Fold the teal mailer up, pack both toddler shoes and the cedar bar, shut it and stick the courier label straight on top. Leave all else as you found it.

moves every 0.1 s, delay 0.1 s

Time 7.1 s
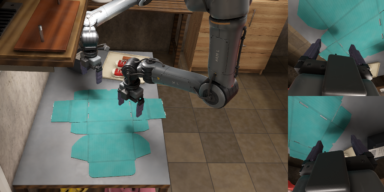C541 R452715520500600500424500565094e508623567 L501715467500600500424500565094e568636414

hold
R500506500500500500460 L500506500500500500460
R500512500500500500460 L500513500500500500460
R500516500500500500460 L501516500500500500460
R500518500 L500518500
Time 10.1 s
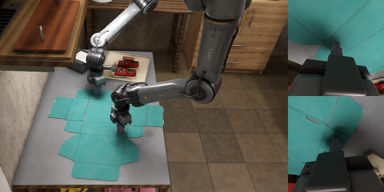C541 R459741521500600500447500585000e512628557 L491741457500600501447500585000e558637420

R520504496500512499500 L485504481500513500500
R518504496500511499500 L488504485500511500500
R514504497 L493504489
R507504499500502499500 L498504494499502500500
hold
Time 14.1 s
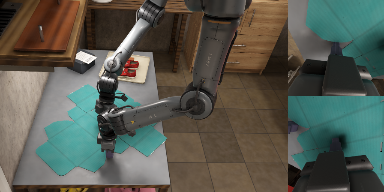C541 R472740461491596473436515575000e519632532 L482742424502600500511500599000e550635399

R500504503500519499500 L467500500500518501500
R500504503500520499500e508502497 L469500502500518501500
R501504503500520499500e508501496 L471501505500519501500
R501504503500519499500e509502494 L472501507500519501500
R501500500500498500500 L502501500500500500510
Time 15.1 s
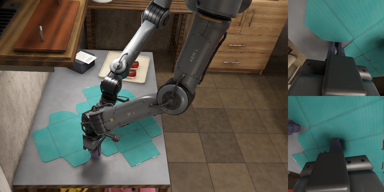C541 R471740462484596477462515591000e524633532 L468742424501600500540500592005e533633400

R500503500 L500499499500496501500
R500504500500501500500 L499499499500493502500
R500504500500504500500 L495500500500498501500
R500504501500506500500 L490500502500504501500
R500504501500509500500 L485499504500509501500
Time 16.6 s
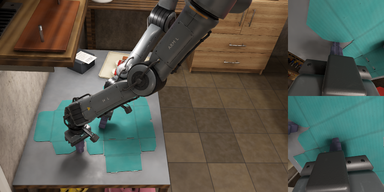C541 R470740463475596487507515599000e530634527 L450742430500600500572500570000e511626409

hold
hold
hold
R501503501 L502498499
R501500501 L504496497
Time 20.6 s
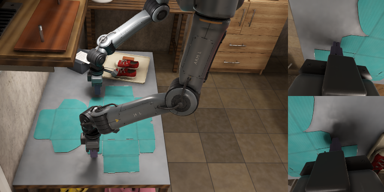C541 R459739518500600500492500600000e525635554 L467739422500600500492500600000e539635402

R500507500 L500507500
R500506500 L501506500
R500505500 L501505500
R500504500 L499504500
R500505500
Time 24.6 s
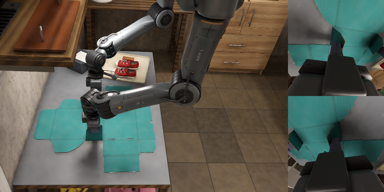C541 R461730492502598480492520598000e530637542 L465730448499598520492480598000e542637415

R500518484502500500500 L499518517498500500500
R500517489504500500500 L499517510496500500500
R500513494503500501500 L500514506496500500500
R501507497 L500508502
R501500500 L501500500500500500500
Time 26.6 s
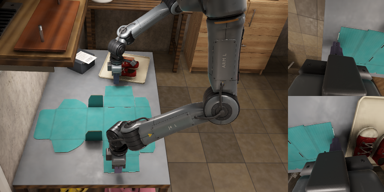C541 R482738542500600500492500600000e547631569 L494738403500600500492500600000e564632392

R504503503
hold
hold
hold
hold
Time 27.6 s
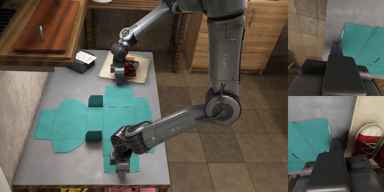C541 R484742543500600500492500600000e548631570 L496742402500600500492500600000e565631391

R501500496 L500500504
R501499497 L500499504
R501496497500500500500 L500496504
R500490496 L500490505
R500485495 L500485505e506498497
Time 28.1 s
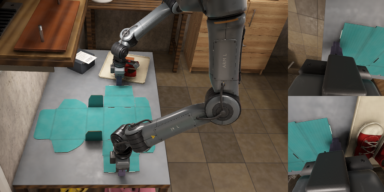C541 R484741542500600501492499600000e548631570 L496741403500600499492501600000e565631392

R501482492 L500482508
R501481489 L500481510
R501480485 L500480515
R501482485 L500482515
R500496497 L500497503
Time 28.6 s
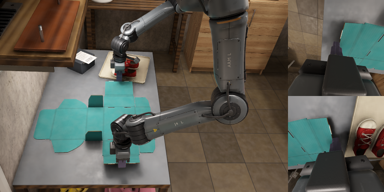C541 R485730538500600501492499600000e553630570 L495730407500600499492501600000e569630391

R500513512 L501513489
R499526516 L501526485
R499532513 L501532487
R499522505 L500522494
R501508497 L499508503
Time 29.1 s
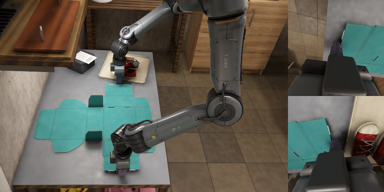C541 R484739543500600500492500600000e549631570 L496739402500600500492500600000e566631391

R501501494 L500501507
R501497495 L500497506
R500491494 L500491505
R500485492 L500485507
R500482490 L500482510
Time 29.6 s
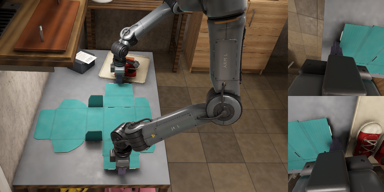C541 R485739541500600501492499600000e550631570 L496739404500600499492501600000e565631391

R501481487 L500482513
R501482483 L500482517
R501483478498500500500 L500482522502500500500
R502485470495500500500 L499485529505500500500
R502488464492500500500 L499489535508501500500
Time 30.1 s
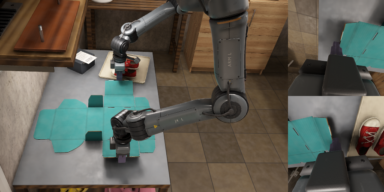C541 R485728534500600500491500600000e554630568 L495728411500600501491499600000e570631394

R502494464490500500500e504504482 L499494535510500501500
R502499467489500500500e501504483 L499499534511500501500
R501505472489500499500e498504485 L499505529510500500500
R501506479492500499500e497504488 L500507521508500500500
R500499498499500500500 L501499502501500500500
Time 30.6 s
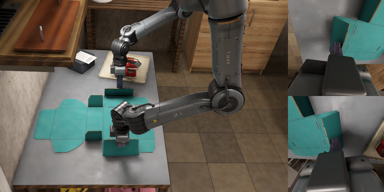C541 R486728516502598481491519598000e556632560 L494728429499598518492482598000e570633404

R500492518507500501500 L501492481493500500500
R499494536512500501500 L502493465489500499500
R498499544513500500500 L502499456487500499500
R498506541509500500500 L501506459490500500500
R502510531505500500500 L505510469495500500500
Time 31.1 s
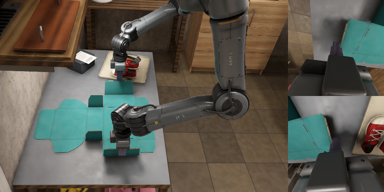C541 R485726531500600497491503600000e556631566 L495726414500600503492497600000e572632398

R523509520 L525509483
R545506508 L546506496499500500500e530483481
R560507502 L560507504
R556508496 L555508509
R538514481 L536514524
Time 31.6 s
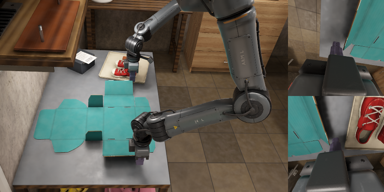C541 R505731538501600500491500600000e565624576 L516731410500600500492500600000e582624388

R521520465 L518520538
R507519462 L502520538
R500515469 L497515530
R499509483 L497508517
R499503494
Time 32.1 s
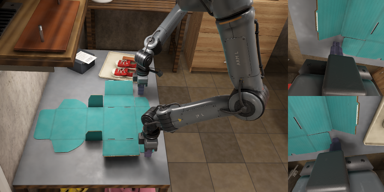C541 R514739524500600500491500600000e564626572 L522739426500600500492500600000e582626392

hold
L501500500
hold
R500503501 L501503501
R500506501 L501506502
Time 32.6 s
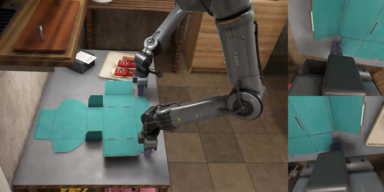C541 R513740522500600500491500600000e564627571 L522740427500600500492500600000e582626393

R499506499 L500506505
R500504496 L499504506
R500501495 L499502505
R500500495 L499500504
R500499494 L500499504
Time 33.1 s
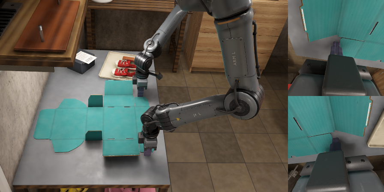C541 R513742522500600500492500600000e562628569 L522742429500600499491501600000e580627394

R500496494 L500496504
R500491494 L500491505501500500500
R500486494 L500486507
R500483492 L500484509
R501482490 L500483510
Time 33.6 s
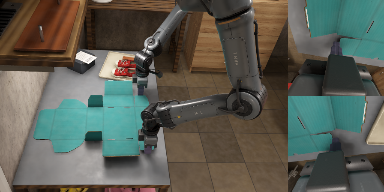C541 R513738521500600501492499600000e563627570 L522738429500600499491501600000e582627393

R501484488 L499483512
R501487489 L499487512
R501497498 L500498502
R500509508 L501509492
R500522513e493503500 L501522488
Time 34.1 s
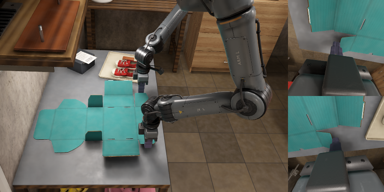C541 R514732519500600500491500600000e566625572 L521733431500600499491501600000e584625392

R499528512e489505497 L501528489
R498520505 L499519496
R500508496 L499507503
R501501493 L501501506
R501497494 L500498506
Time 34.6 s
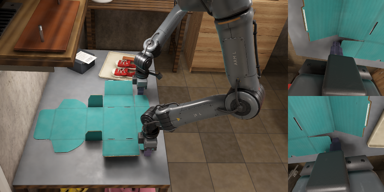C541 R513742521500600499491501600000e562627570 L522742429500600500491500600000e581627394

R500492494 L499492506
R500487493 L499487507
R500484491 L500484509
R500483489500500501500 L500483511
R501483485 L499483515
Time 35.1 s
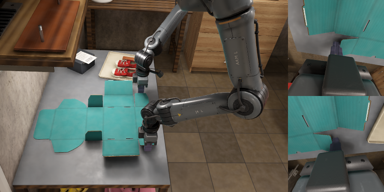C541 R514736519500600500491500600000e564627571 L521736432500600500491501600000e582626394

R501484481499500500500 L499484519501500500500
R502486476496500500500 L499486525504500500500
R502489471492500500500 L499489530508500500500e505501510
R502494470489500499500 L499495531511500501500e506502515
R501500469488500499500 L498500530512500501500
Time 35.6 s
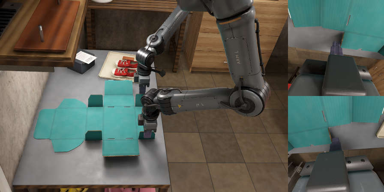C541 R515728507500600492491508599000e566626569 L520728444500600508491492599000e584626396

R502507471489500499500 L498507529511500501500
R502512474491500500500 L498512526510500501500
R501516479496500500500 L499516521504500500500
R501518483501500500500 L499518516498500500500
R500517489504500500500 L499517511496500500500
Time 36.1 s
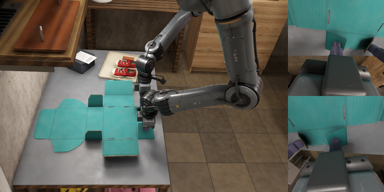C541 R516734493502598478491522597000e567629559 L519734458498598522491478597000e584629406

R500513493504500500500 L500513506497500500500
R500507497 L500507503
R500500501500500500500 L500500500
R500487506497500500500 L501486495502500500500
R500475513495500500500 L501475488504500500500
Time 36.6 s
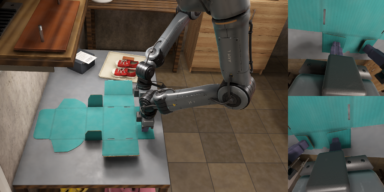C541 R516738490502598482491518598000e563631555 L519738460498598518491481598000e579631408

R500472524501500500500 L502472476499500500500
R498475534509500500500 L502476466492500499500
R497487540512500501500 L502488459488500499500
R497499539512500501500 L501499460488500499500
R499503525508500500500 L501502475492500499500
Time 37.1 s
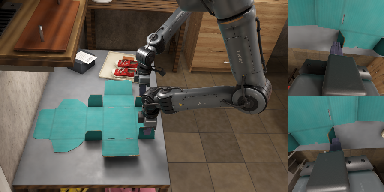C541 R515727507500600492491508599000e569626567 L520727443499600508491492599000e587626399

R499501508 L500501492497500500500
hold
L501500500
hold
R501500500 L499497500500501502540
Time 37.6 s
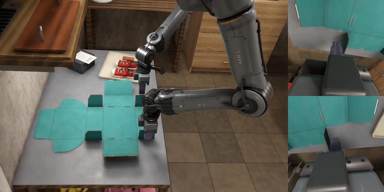C541 R514727511500600496491504600000e567626570 L521727439500600504491496600000e586625395

R506501500501500500500 L496484503502509509540
R511501499 L492473507504518516540
R514502499501500500500 L484481515503528516540
R516502500502500500500 L474495524502535512540
R516503501 L468505530500538509540
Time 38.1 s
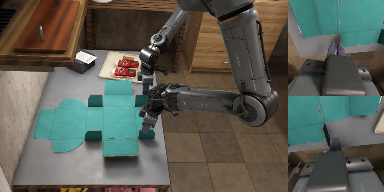C541 R520728511501600498491502600000e567625572 L515719444482598511526494596018e583622382

R518505497501500500500 L469509530499539507540
R519508494501500500500e496501502 L469511530499540506540
R516510493 L470513530499540505530
R512510493499500500500 L472520528498539503500
R510509492496500500500 L477528526496537499500
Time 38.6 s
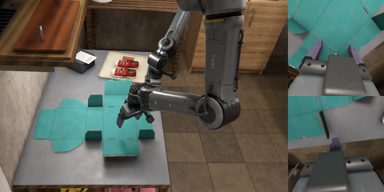C541 R529732509500600500491500600000e566625573 L497726460483596523585503552084e560630385

R504507493494500500500 L484531521495531497500
R499504494493500499500 L489528515496523496500
R497502494493500499500 L495520507497514496500
R496502495494500500500 L498513502498506498500
R495501498496500500500 L500510501
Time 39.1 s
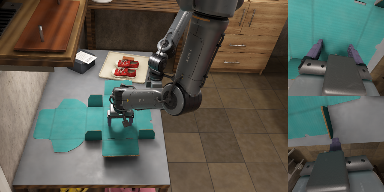C541 R529735505501599489491511599000e569624571 L490740468498598521600500509084e537634400

R494500499 L501508500
R493497500
R495493500
R492487501 L501507500
R487482501
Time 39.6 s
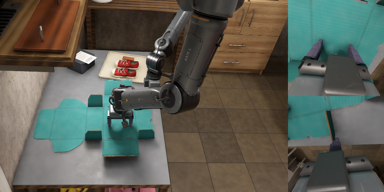C541 R527734505502599486491514599000e569624571 L490741468498598520600500508084e535634401

R482480501
R476480500
R472482499
R468486499
R463493499
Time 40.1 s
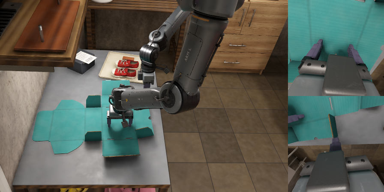C541 R518723504502599486490514599000e570624571 L490741468498598520600500509084e535634402

R462500499 L502507500
R466507500
R473513501
R482517502
R489519503
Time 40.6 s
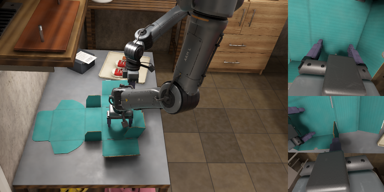C541 R500721502500599485491515598000e565629562 L490741468498598520600500509084e536634402

R497519503
R506518504
R511516504
hold
hold
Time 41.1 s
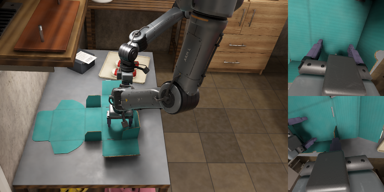C541 R494723501499599484491515598000e561631559 L490741468498598520600500509084e536634401

R504497504503498507500
R494482504503497516500
R467482507500498516500e481494532
R446493509498500511500
R439503509498500506500
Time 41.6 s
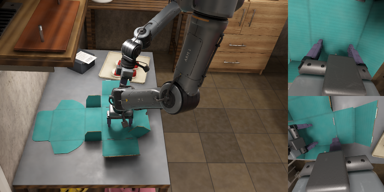C541 R486717503481597485486513598000e556629571 L490741468498598520600500509084e535635401

R441509507498500502500
R441514503500500499500
R444519499503500495500
R445521496505500493500
R448521493505500493500
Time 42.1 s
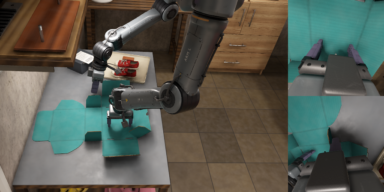C541 R453725503482597486487512598000e536635557 L490741468498598520600500509084e535634402

R463523486501500492500
R482523479496499491500
R502514485497499494500
R512504497499500498500
R515502503
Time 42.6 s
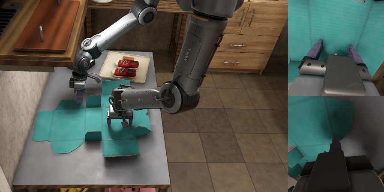C541 R441734495495599485487514598000e510633539 L490741468498598520600500509084e536634402

R510501503
R507497502500500501500
R506493502500500503500
R509488502500500505500
R514484503500501507500
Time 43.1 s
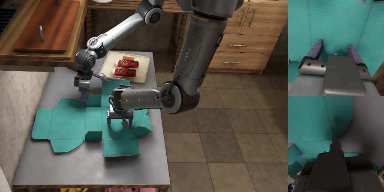C541 R445732496491598485487514598000e517635543 L490741468498598520600500509084e536634402

R519482503500501508500
R524482503499500509500
R529485503499500510500
R535490505500500509500e532494534
R539496504499500509500
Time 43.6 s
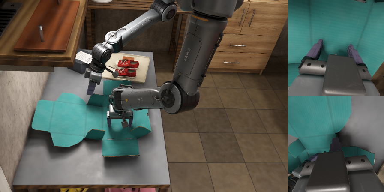C541 R454720497472594483486514598000e534635556 L490741468498598520600500508083e536634401

R540503504499500509500
R538509504500500506500
R533513504501500502500
R526517504501500500500
R519519505
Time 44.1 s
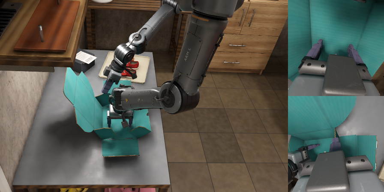C541 R470719499459589480484515598000e547631570 L490741468498598520600500508083e535634401

R511519505
R502516504
hold
hold
hold
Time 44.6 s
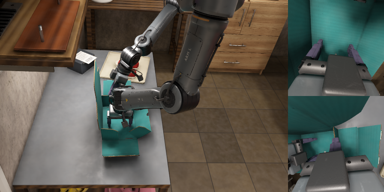C541 R477723499461590480484515598000e550630570 L490741468498598520600500508083e535634402

L503488498502498507500
L506468496503497515500
L512452490503497520500
L520449484501497520500
L529457478498497518500
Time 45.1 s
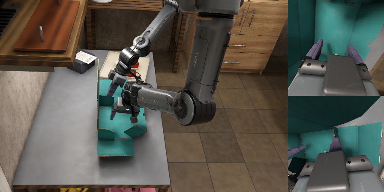C541 R475724500460590481484514598000e549631570 L493726466476595522597522512084e544631387

L534468473497497516500
L540486468497497511500
R500504501 L543504465498498506500
L526513473499499502500
L502514483500500498500
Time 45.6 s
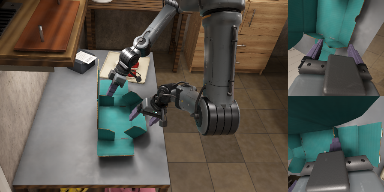C541 R475724500460589481485514598000e549631570 L514717450457589516590541513084e554622370

L483508493501501493500e485494492
L478502496501501489500
L474500499501501486500
L475501500501502484500
L474502498501502483500
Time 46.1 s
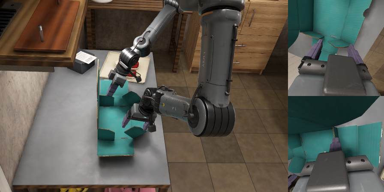C541 R475724500460589481484514598000e549631570 L504720447473595518596525512084e549619366

L472506497500502482500
L472509498500501485500
L476510499500500492500
L485511499
L493512499499500500500
